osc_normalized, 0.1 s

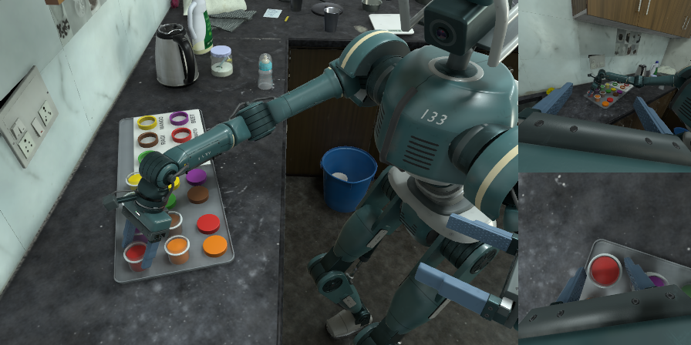R 698 -117 908, 43 15 -89, 34 -94 0, 69. L 346 316 1240, 47 -88 -7, -88 -45 -16, 110. Base. Camera 682 512 1652, -30 -68 -67, -91 42 -1

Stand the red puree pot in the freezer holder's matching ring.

[0.000, 0.000, 0.000, 0.005, 0.005, 0.000, -0.20, 0.000, 0.000, 0.000, 0.000, 0.000, 0.000, -1.00, 0.000, 0.000, 0.000]
